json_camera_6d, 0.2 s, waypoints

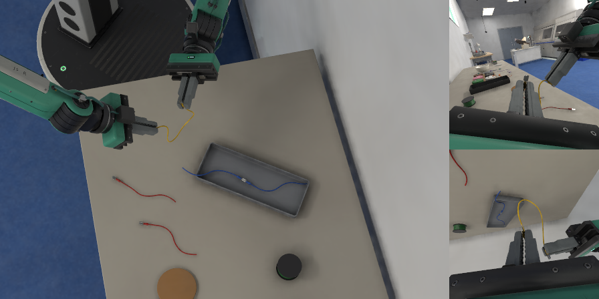R -164 -48 1673, 72 14 68, -15 -92 35, 4. L -90 -106 1682, -19 88 -44, -94 -4 34, 4. Camera 1703, 4 -37 -93
{"right": {"position": [-0.164, -0.048, 1.673], "rotation": [-0.674, 0.359, 0.646, -0.152, -0.923, 0.355], "gripper": 0.004}, "left": {"position": [-0.090, -0.106, 1.682], "rotation": [-0.282, -0.478, -0.832, -0.940, -0.038, 0.340], "gripper": 0.004}}

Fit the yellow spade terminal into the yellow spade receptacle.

{"right": {"position": [-0.160, -0.057, 1.662], "rotation": [-0.589, 0.375, 0.716, -0.153, -0.922, 0.356], "gripper": 0.000}, "left": {"position": [-0.090, -0.106, 1.683], "rotation": [-0.184, -0.462, -0.868, -0.968, -0.067, 0.241], "gripper": 0.000}}
